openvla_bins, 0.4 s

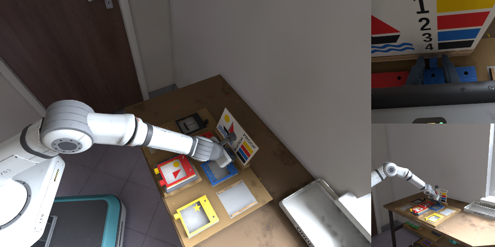R 180 125 824, 59 20 78, 45 72 -53, 30. Base. Camera 1548, 0 -59 -81

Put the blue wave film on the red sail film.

128 128 128 128 128 128 0 128 128 128
